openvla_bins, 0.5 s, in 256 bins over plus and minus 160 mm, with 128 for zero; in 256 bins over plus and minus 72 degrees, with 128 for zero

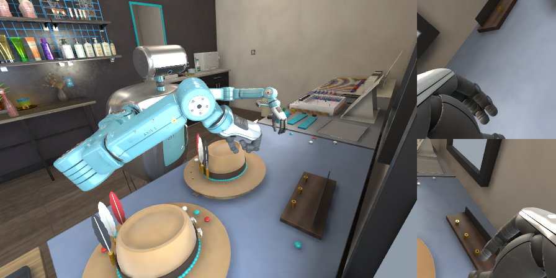R 94 29 518, 8 63 77, 100 -3 -8, 9, tips 16 30 124, 16 64 125, 7 44 74. L 403 -49 1091, 6 90 44, -43 -37 82, 24, tips 15 -27 125, 24 -67 125, 7 -67 126. Base. Camera 1320, -6 -90 -44

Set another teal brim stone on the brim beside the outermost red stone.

128 128 128 128 128 128 25 128 128 128 128 128 128 128 128 128 190 114 161 125 83 106 65 128 128 128 128 128 128 128 128 128 128 128 128
